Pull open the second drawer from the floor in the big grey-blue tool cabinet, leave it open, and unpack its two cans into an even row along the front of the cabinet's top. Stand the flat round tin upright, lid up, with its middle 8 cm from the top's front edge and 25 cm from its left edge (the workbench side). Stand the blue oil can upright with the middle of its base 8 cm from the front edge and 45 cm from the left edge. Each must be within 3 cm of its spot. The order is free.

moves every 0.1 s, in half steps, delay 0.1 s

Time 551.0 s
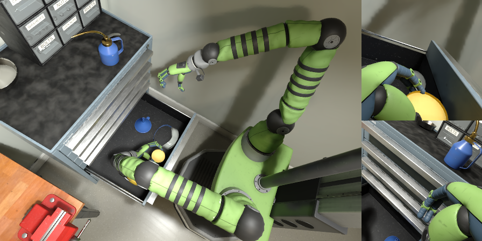C564 R528703385498600491402500518072t515497644i523584643m506584644e640605382 L520813330578560481471507405083t515505647i523408644m507407644e505705285

L478430503500468500500
L473416502500462500500
L471406501500456500500
L469402501500456500500t502480502i498523497e487400431
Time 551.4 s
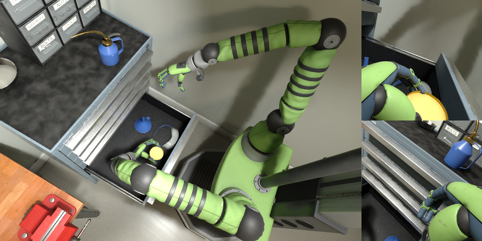C564 R528703385498600491402500518072t515497644i523584644m506584644e640605382 L516801331580560496490507401083t515505647i523408644m507407644e502693280

L471402501500454500500e492402429
L471400503502456499500
L473400502502456499500
L473400502500456500500t501477504i499522498m500510499
